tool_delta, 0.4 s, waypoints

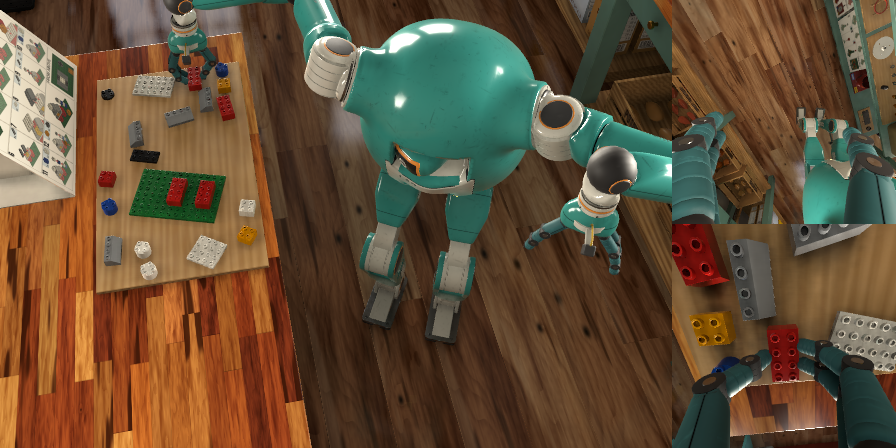R -373 1323 1345, -3 100 -1, -99 -3 -14, 26, tips 0 -21 145, 12 21 146, -12 22 146. L 401 1125 696, 0 100 -1, -96 0 29, 126, tips 0 75 145, 12 -74 147, -12 -74 147. Base. Camera 2158, -1 83 56, 100 1 0

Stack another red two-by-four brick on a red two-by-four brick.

R500500494500500500485t500527488i500478492m500478492 B500500500
